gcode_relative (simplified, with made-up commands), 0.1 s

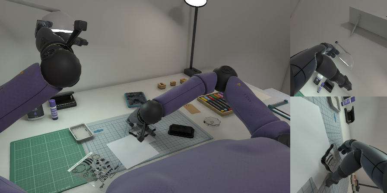R 608 -48 24, 25 -49 -84, 92 38 5, 83, tips 17 -11 104, 26 92 107, 7 92 107. L 577 194 405, 77 -62 -15, -63 -72 -29, 83, tips 17 11 104, 26 -92 107, 7 -92 107. Camera -45 285 535, 79 -41 -45, -46 -89 2

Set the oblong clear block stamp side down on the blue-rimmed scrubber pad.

G4 P0
